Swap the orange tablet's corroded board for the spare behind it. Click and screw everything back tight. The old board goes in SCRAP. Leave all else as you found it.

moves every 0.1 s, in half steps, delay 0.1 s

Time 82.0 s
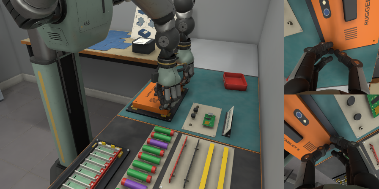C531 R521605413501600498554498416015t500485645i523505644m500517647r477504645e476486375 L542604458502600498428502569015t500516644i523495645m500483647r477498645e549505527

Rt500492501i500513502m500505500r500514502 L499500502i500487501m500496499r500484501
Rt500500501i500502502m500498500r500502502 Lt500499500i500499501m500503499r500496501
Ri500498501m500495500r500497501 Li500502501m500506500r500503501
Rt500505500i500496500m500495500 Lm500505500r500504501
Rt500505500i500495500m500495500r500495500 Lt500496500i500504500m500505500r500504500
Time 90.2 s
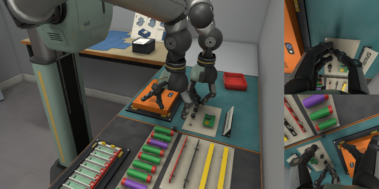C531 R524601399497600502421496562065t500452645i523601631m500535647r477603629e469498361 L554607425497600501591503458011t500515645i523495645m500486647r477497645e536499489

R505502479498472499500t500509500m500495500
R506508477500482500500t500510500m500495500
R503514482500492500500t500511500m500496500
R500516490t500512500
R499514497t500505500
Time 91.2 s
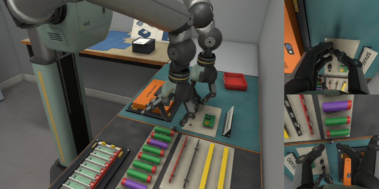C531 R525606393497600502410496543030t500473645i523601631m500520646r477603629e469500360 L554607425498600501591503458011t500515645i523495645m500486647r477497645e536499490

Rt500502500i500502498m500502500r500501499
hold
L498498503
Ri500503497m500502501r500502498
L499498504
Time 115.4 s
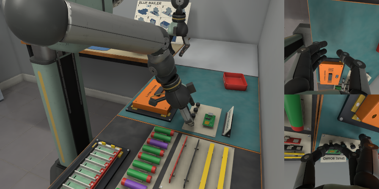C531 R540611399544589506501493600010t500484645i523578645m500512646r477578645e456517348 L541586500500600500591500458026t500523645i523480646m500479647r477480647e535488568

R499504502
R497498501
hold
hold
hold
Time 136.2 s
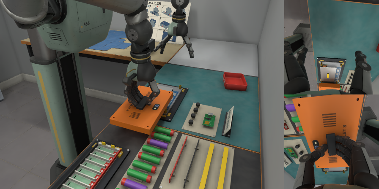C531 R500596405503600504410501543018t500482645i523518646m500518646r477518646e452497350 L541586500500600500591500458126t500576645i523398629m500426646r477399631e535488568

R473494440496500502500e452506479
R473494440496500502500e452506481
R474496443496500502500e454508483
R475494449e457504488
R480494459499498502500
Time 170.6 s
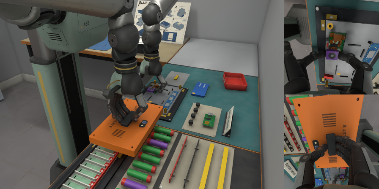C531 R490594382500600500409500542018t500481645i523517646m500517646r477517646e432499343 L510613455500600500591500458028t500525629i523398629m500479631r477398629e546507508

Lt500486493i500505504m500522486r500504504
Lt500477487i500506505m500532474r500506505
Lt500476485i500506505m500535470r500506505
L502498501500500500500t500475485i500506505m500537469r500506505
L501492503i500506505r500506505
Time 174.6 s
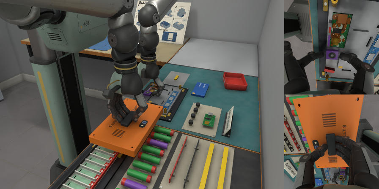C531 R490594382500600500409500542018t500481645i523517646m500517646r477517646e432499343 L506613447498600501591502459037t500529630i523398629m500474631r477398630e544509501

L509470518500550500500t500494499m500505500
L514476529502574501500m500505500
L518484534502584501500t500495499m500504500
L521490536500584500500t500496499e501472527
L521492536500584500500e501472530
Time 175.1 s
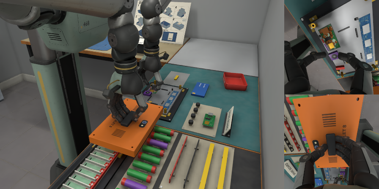C531 R490594382500600500409500542018t500481645i523517646m500517646r477517646e432499343 L509607453498600503552503415027t500524630i523398629m500480630r477399630e544501506

L519494535500584500500t500500499m500503499r500499499e501480527
L521496536500584500500t500496497i500504503m500510495r500501501e501480530
L521500536500584500500t500499500i500499500m500499500r500499499e501482530
L516508530500572500500m500497502r500498498e502492521
L511514522500556500500
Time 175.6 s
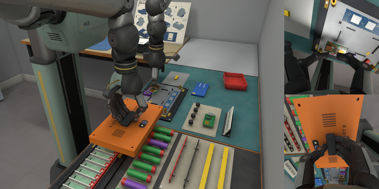C531 R490594382500600500409500542018t500481645i523517646m500517646r477517646e432499343 L515607462501600503477503403020t500521628i523399630m500484629r477399631e544494514

L505510513500532500500
Lm500499500r500497497
hold
hold
L499506502
L499514502
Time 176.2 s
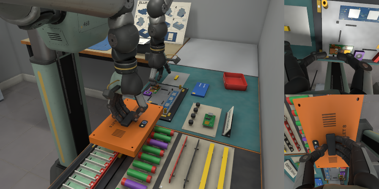C531 R490594382500600500409500542018t500481645i523517646m500517646r477517646e432499343 L517608464501600503458503409024t500522629i523398629m500480631r477399631e544494516

L498516503
L498514503
L498512503
L498508503t500498500m500502500r500498498
L498504503t500495500m500505500
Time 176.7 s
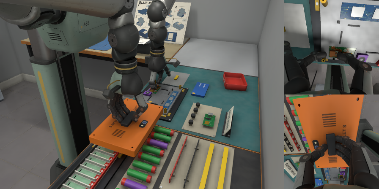C531 R490594382500600500409500542018t500481645i523517646m500517646r477517646e432499343 L516612464501600503458503409024t500522629i523398629m500480631r477399631e545497515

Lt500495500
Lt500496500m500505500
Lt500497500m500505500
Lt500497500m500505500
Lt500497500m500505500
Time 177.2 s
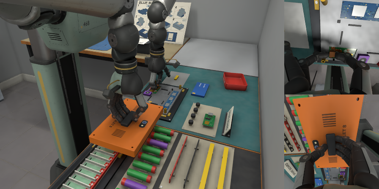C531 R490594382500600500409500542018t500481645i523517646m500517646r477517646e432499343 L516613465501600503458503409013t500517629i523398629m500487631r477400632e545498514

Lt500499499m500503498
Lt500496497i500505504m500508495r500500499
Lt500493494i500506505m500513491r500503503
Lt500492495i500506505m500513492r500506504
L499494502t500491495i500506505m500514492r500506504
L499490502i500506505r500506505
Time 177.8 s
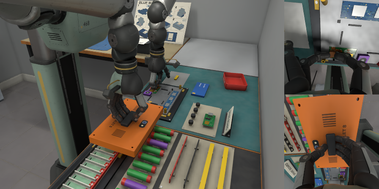C531 R490594382500600500409500542018t500481645i523517646m500517646r477517646e432499343 L516613465501600503458503409008t500515628i523403633m500489630r477404635e545498514

L499488502i500507505r500507504
L501486503501498498500i500507504r500507504
L503472502501488498500i500506504r500506504
L513458502500474500500i500507504r500507504
L540460506502448501500
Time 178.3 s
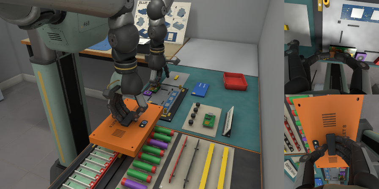C531 R490594382500600500409500542018t500481645i523517646m500517646r477517646e432499343 L517609465502600504462504408008t500515629i523412640m500489630r477414641e544495515

L568468508503424499500r500502501e502490540
L582482511503414499500i500503501r500501500e504500537
L586492509503412499500
L587498511503410499500i500503501r500502500
L587500511503410499500i500503501r500503501
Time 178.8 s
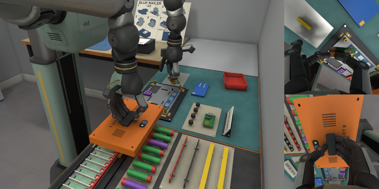C531 R490594382500600500409500542018t500481645i523517646m500517646r477517646e432499343 L535602466498600506529506405008t500515629i523419644m500489630r477420644e545494526

L587500511503412499500
L587498511502412501500
L587498511502412501500e506522509
L588498510502412501500e505520503
L587500511502410501500e506524502
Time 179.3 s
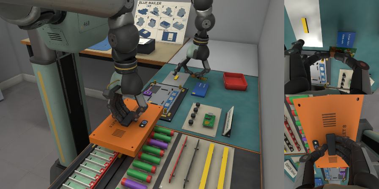C531 R490594382500600500409500542018t500481645i523517646m500517646r477517646e432499343 L559602468492600504591509460008t500515629i523422645m500489630r477422645e548500532

L585498510500410500500
L585498510500412500500
L587498511499410502500
L584500512497412501500
L584500512498412499500
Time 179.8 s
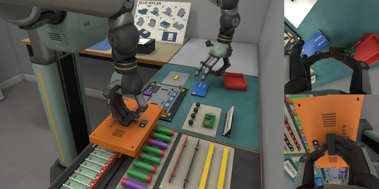C531 R490594382500600500409500542018t500481645i523517646m500517646r477517646e432499343 L584602471489599496589512544008t500515629i523422645m500489630r477423645e549508531

L582498511498414499500
L579500509498418499500
L560508508498434499500
Rt500519492m500490497r500488496 L537514506498454499500
L517510504498476499500
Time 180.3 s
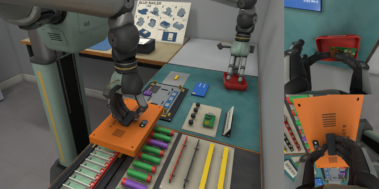C531 R490594382500600500409500542018t500481645i523517646m500517646r477517646e432499343 L605603473495599488534513593008t500515629i523422645m500489630r477423645e550516525

hold
hold
hold
hold
hold
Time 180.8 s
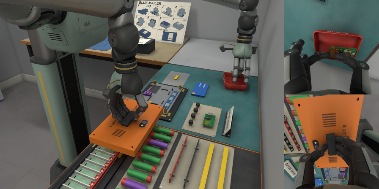C531 R490594382500600500409500542018t500481645i523517646m500517646r477517646e432499343 L608604473497599487523514596008t500515629i523422645m500489630r477423645e550517524

hold
L496498499
hold
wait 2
L492514502
L488532499
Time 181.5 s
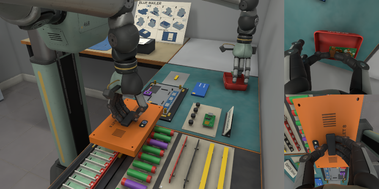C531 R490594382500600500409500542018t500481645i523517646m500517646r477517646e432499343 L608604472497599487524514596008t500515629i523422645m500489630r477423645e550517524

L492540502
L496536502t500493496m500511494
L496520502t500498499m500504498
Lt500501500m500499500
L498498503
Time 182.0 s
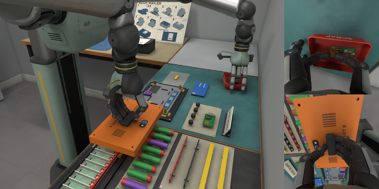C531 R490594382500600500409500542018t500481645i523517646m500517646r477517646e432499343 L606613472496599487524514596008t500515629i523422645m500489630r477423645e551522525

Lt500502500i500497499m500497500r500497499
Lt500505500i500488494m500494500r500487493
Lt500506500i500486492m500492500r500483491
Lt500504500i500487492r500484490
Li500487491r500488491
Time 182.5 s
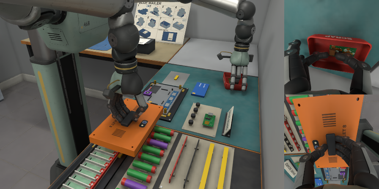C531 R490594382500600500409500542018t500481645i523517646m500517646r477517646e432499343 L607613472497599487524514596018t500519629i523412640m500484630r477411640e551522525

Li500490492r500493494
Li500493494r500493494
Lr500494494
Li500497498r500496496
hold
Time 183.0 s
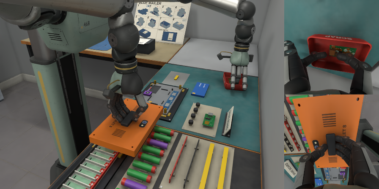C531 R490594382500600500409500542018t500481645i523517646m500517646r477517646e432499343 L606613472497599487524514596023t500521628i523401632m500480630r477399631e551522525

Li500497497r500496496
L497494501r500496496e500492490
L497472501
L496450499500504500500
L486442488500522500500
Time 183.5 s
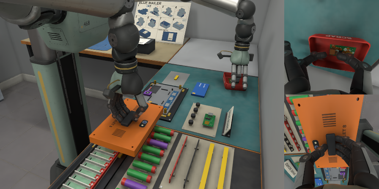C531 R490594382500600500409500542018t500481645i523517646m500517646r477517646e432499343 L607611472497599487524514596023t500521629i523398629m500480630r477400632e551520525

L476446471501546498500
L465466452503572499500
L454490437503588499500
L452500433504594498500
L451500434502596497500
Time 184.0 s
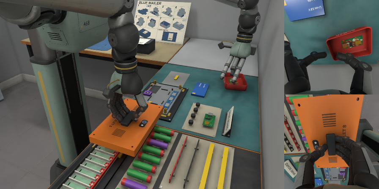C531 R490594382500600500409500542018t500481645i523517646m500517646r477517646e432499343 L599601462492599491568512573023t500521629i523398629m500480630r477400632e548512515

L451500437501594498500
L449500436501596498500
L451500434499596497500
L451500434499594497500
L449500436499596497500e467502438
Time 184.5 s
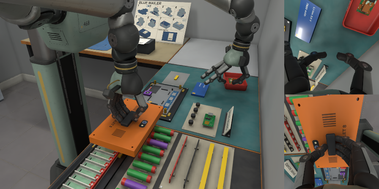C531 R490594382500600500409500542018t500481645i523517646m500517646r477517646e432499343 L586601444491600501599509490023t500521629i523398629m500480630r477400632e541508496

L451500437497596498500e468510441
L453502438498594499500e469508450
L451502437498594499500e464506446
L449502436497596501500e467510453
L451502437496596499500e467514456
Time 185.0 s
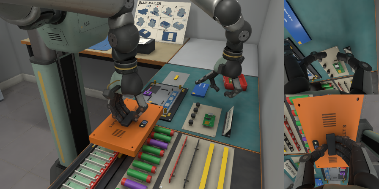C531 R490594382500600500409500542018t500481645i523517646m500517646r477517646e432499343 L573602425497600506553507415023t500521629i523398629m500480630r477400632e532507481

L453508438496594499500e466524454
L455516442497592501500e466522457
L467528460497574501500e474528467
L479534481497552501500e484530481
L492522494497528501500e496522492
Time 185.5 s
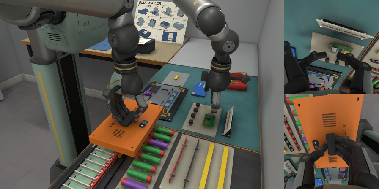C531 R490594382500600500409500542018t500481645i523517646m500517646r477517646e432499343 L561606409501600504471505404023t500521629i523398629m500480630r477400632e524512470

Le498512496
hold
L497500505500500500500
hold
hold
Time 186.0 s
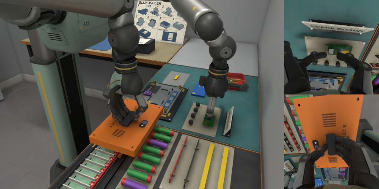C531 R490594382500600500409500542018t500481645i523517646m500517646r477517646e432499343 L561609408501600503459504409023t500521629i523398629m500480630r477400632e524514470

L498504506
L498510506499500497500
L499512509
L499512509e504518501
L500510507e504518498
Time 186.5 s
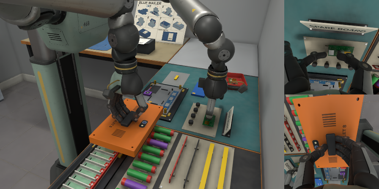C531 R490594382500600500409500542018t500481645i523517646m500517646r477517646e432499343 L560611408503600503459504409023t500521629i523398629m500480630r477400632e525515470

L498508506e501516496
L498504503
hold
L498498503
Lt500499500m500501500r500497497
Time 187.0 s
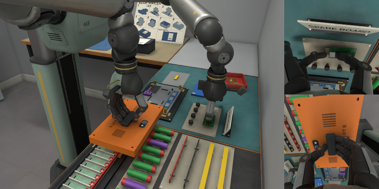C531 R490594382500600500409500542018t500481645i523517646m500517646r477517646e432499343 L561614409503600503459504409023t500521628i523398629m500480630r477400632e525517471

Lt500495500m500504500
hold
Lm500504500
Lt500497500m500504500
Lt500497500m500504500
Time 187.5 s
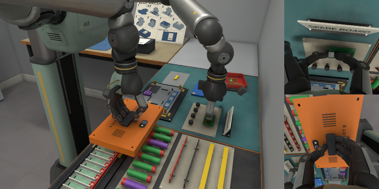C531 R490594382500600500409500542018t500481645i523517646m500517646r477517646e432499343 L561614409503600503459504409015t500517629i523398629m500485630r477401632e525517471

Lm500505500
Lt500499500m500500501
Lt500498498i500502502m500505497r500497498
Lt500495497i500506505m500510494r500501500
Lt500492495i500506505m500514491r500504503
L498494503i500506505r500506505
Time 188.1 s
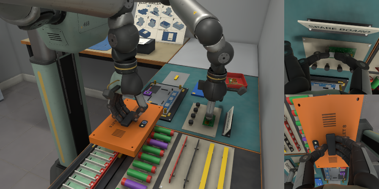C531 R490594382500600500409500542018t500481645i523517646m500517646r477517646e432499343 L561613409503600503459504409009t500515628i523400631m500488630r477401632e525517471

L498488503t500491496i500506505m500514493r500506505
L499486504i500507505r500507505
L498484506t500491495i500507505
L493472510i500506504m500514492r500505503
L486458517i500506504r500505503
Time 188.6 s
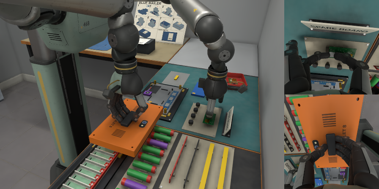C531 R490594382500600500409500542018t500481645i523517646m500517646r477517646e432499343 L561611409503600503459504409008t500515629i523409639m500489630r477410639e525515471

L470458540i500504502r500505503
L451466564r500505503
L438478579
L432490584i500503502
L432498584501500503500
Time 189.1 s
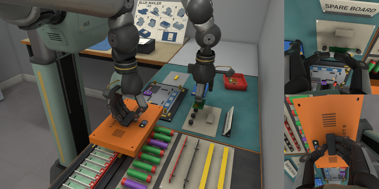C531 R490594382500600500409500542018t500481645i523517646m500517646r477517646e432499343 L551602421503600503459504409008t500515629i523415642m500489630r477416643e536503488

L430500583
L432500584i500501500r500501500
L431498586
L431498586501502503500
L432502584i500502501r500503501e511494551
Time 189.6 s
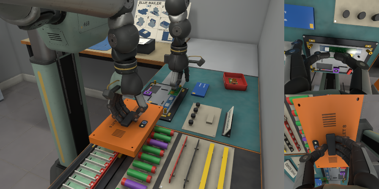C531 R490594382500600500409500542018t500481645i523517646m500517646r477517646e432499343 L533602444503600503459504409008t500515629i523419644m500489630r477418644e544500508

L435512579
L440522573i500503501r500504501
L459530552
L478536528
L492524512502500501500
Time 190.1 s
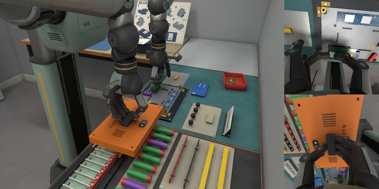C531 R490594382500600500409500542018t500481645i523517646m500517646r477517646e432499343 L517607463502600503458503409008t500515629i523421645m500489630r477423645e547502519

L497508505
hold
hold
L499500497492500494500
Rt500520492i500489496 L502502494485502487500
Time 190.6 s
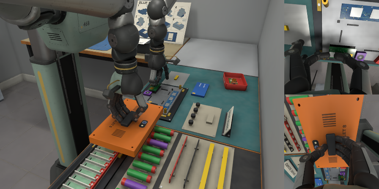C531 R490594382500600500409500542018t500481645i523517646m500517646r477517646e432499343 L516610465502600503458504409008t500515629i523422645m500489630r477423645e548504518

L502506497
L500508500497500498500
L499508502
L499506504
L498504506
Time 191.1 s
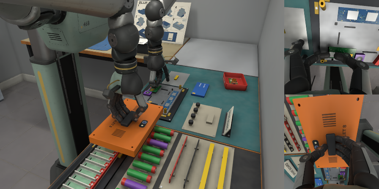C531 R490594382500600500409500542018t500481645i523517646m500517646r477517646e432499343 L517612463507600496458500409008t500515629i523422645m500489630r477423645e548506519

L497500508
L496498509
L496498509
L498500506505500503500
L499502504510500507500
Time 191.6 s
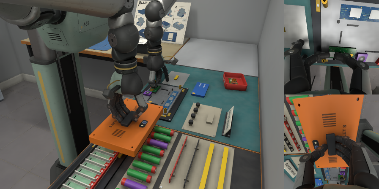C531 R490594382500600500409500542018t500481645i523517646m500517646r477517646e432499343 L516612465507600496458500409008t500515629i523422645m500489630r477423645e548506520

L501504503512500508500
L501502503512500508500
L501502503508500506500
L502502501
L501500498502500501500
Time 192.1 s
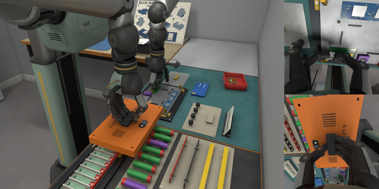C531 R490594382500600500409500542018t500481645i523517646m500517646r477517646e432499343 L517613465501600506458505409008t500515629i523422645m500489630r477423645e548507517

L502498497t500493496i500501500m500511494
Lt500498499i500501500m500504498
L501500498498500499500t500501500i500499500m500501500
Li500499500m500499500
Lt500501500
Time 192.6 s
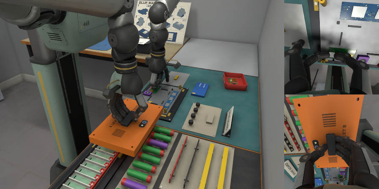C531 R490594382500600500409500542018t500481645i523517646m500517646r477517646e432499343 L517613464501600506458506410010t500515629i523422645m500488631r477423645e548507516

Lt500502500m500499499
Lt500504500i500497499m500497499r500497499
Lt500507500i500490495m500493499r500490495
Lt500505500i500486492m500493500r500484491
Li500487492m500496500r500486492
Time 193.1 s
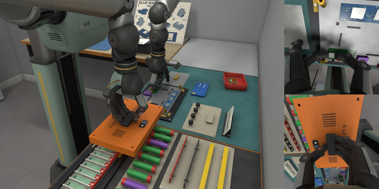C531 R490594382500600500409500542018t500481645i523517646m500517646r477517646e432499343 L517613464501600506458506409018t500519629i523417643m500484630r477419643e548507516

Li500488492m500499501r500489493
Li500490492r500492494
Lr500493494
Lt500500501r500494496
Li500496496
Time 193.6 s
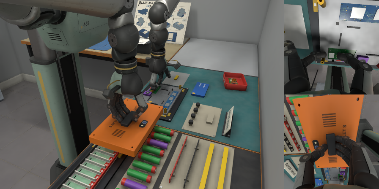C531 R490594382500600500409500542018t500481645i523517646m500517646r477517646e432499343 L517613464501600506458506409025t500522628i523401633m500480631r477402632e548507516

Lr500498499
Li500497498
hold
Lt500499500i500496497
Li500498498
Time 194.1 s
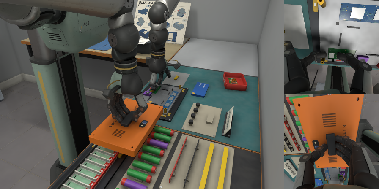C531 R490594382500600500409500542018t500481645i523517646m500517646r477517646e432499343 L517613464501600506458506409024t500522629i523400631m500480631r477397629e548507516

L501500503
Li500499499
hold
Li500497497
hold
L499490502500494500500
L497476501500484500500
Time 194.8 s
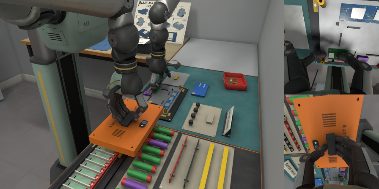C531 R490594382500600500409500542018t500481645i523517646m500517646r477517646e432499343 L517613464501600506458506409024t500521629i523399631m500480631r477398629e548507516

L493470493498464499500t500504500m500497500e498480503
L485476483498438499500t500507500m500494500
L478484475498422499500m500494500
L477490470498418499500e492492473
L477494470498416499500e488486468
